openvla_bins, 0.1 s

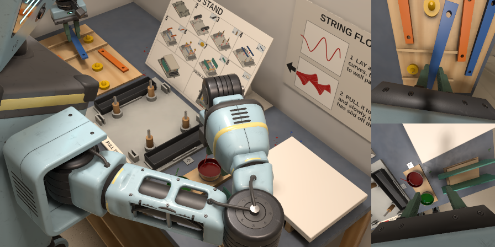R 76 86 1134, 1 72 69, 43 62 -65, 62. L -383 -299 1649, 0 71 71, -89 32 -32, 21. Base. Camera 995, -1 -72 -69

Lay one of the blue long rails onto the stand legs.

128 128 128 128 128 128 144 141 135 117 128 126 127 29 128 128 128
